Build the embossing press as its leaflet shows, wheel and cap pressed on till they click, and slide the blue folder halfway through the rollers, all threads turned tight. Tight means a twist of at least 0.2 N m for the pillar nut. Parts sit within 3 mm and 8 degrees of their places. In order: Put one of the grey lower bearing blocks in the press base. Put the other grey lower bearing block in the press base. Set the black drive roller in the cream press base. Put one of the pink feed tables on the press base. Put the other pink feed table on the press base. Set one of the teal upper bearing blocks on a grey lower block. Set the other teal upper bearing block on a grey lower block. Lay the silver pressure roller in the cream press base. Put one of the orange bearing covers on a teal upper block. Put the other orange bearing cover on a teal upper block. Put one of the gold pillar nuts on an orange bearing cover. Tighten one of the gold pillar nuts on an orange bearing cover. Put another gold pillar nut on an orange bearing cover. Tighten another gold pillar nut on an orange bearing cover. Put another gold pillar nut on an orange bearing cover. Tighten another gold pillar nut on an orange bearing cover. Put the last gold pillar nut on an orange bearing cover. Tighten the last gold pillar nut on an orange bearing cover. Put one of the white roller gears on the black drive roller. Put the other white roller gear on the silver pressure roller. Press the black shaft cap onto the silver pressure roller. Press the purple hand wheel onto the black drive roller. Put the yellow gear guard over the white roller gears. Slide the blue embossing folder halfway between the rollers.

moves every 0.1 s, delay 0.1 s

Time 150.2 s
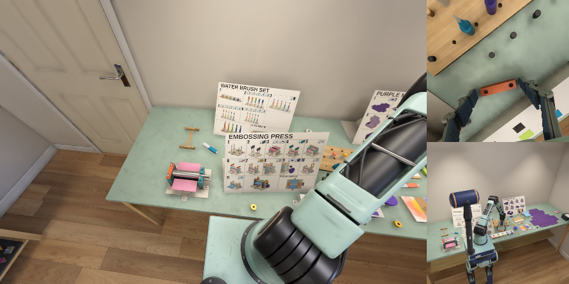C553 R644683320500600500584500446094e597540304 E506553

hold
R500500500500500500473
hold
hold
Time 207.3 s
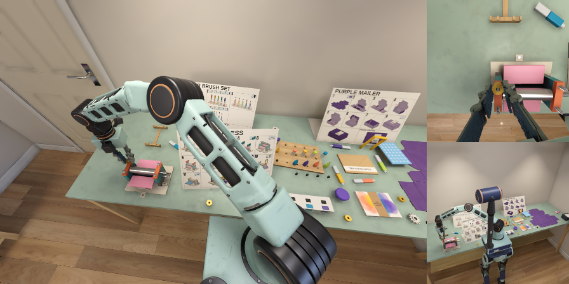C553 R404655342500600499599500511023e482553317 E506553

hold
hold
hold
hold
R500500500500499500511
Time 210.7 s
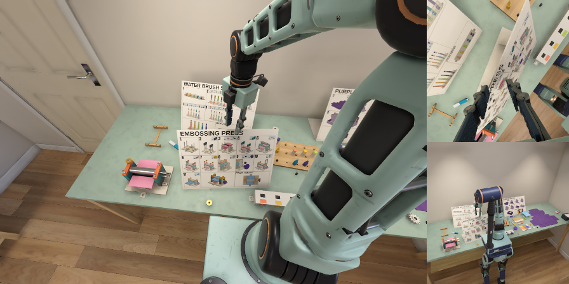C553 R524611354499600499561500421041e541501279 E506553

R567500499500517499500
R566500494500517499500
R564500487500517499500
R563500481500517499500
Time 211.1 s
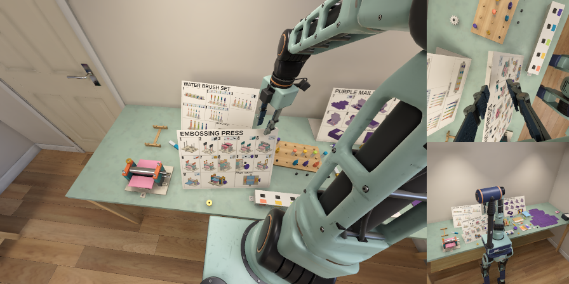C553 R553611353499600500538500408041e545500276 E506553

R560500474500516499500
R557500467500516499500
R555500462500516498500
R552500459499515499500
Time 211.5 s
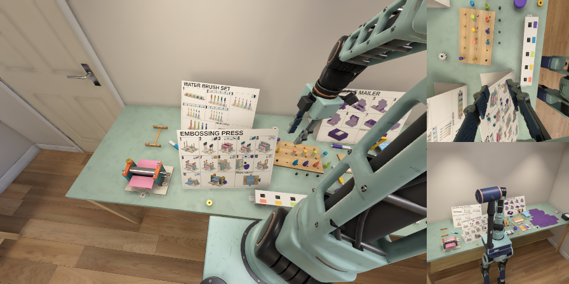C553 R582611339499600500511501401041e547499270 E506553

R550500458499515499500
R551500457499516499500
R551500456500515499500
R551500457500515499500
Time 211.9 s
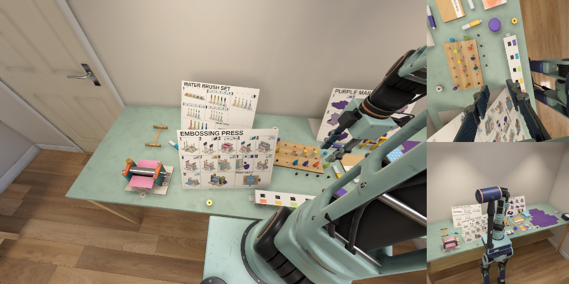C553 R602611323499600500490500400041e549499267 E506553

R551500457499515499500
R551502457499515499500
R550510458499515499500e527506502
R547519461499514499500
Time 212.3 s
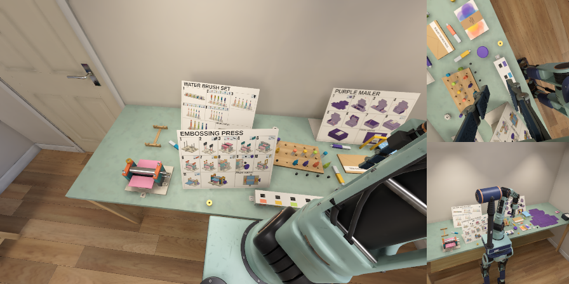C553 R624612304499600501468501405041e555500267 E506553

R541534466499512499500
R533547473500509499500
R524556480500507499500
R517562486499505499500
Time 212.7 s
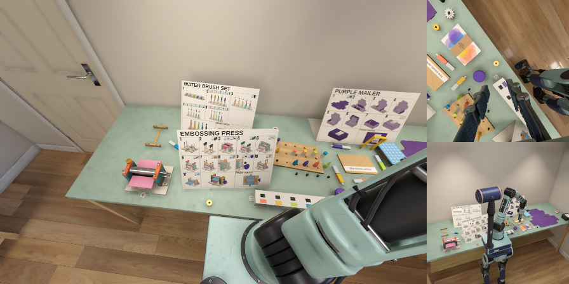C553 R642632289499600501451500413041e576507271 E506553

R511565492499503499500
R507565496500502499500
R503563498
R501556500e532529506
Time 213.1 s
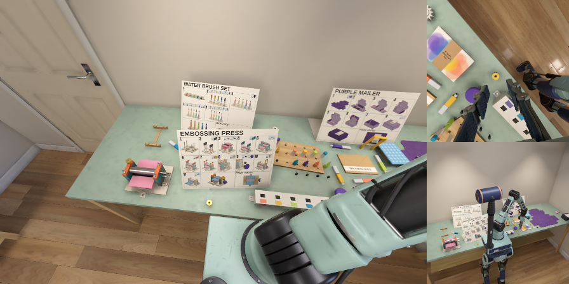C553 R645657286499600500448499415041e590517275 E506553

R500543502e524524504
R499528502e515516503
R499514501500500499500e508508502
hold
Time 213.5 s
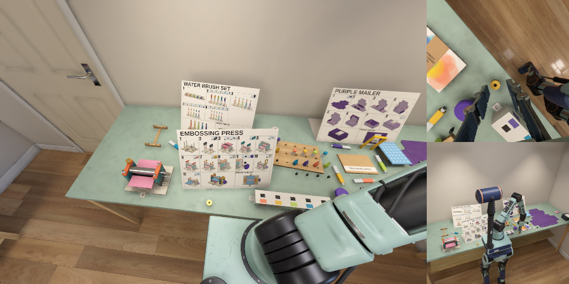C553 R645673286499600500448500415041e601527277 E506553

hold
hold
hold
R500509506500498500500
R500518510500496499500
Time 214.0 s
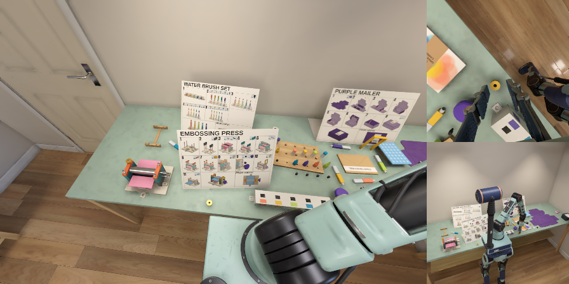C553 R645674286500600500448500415041e602528277 E506553

R500521507
R500517502
R500510500
hold
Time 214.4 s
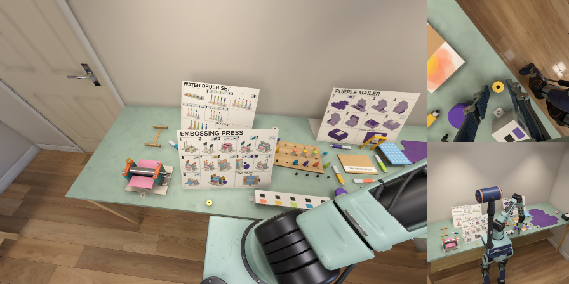C553 R645681289500600500451500413041e606533280 E506553

hold
hold
R500500500500500500475
hold
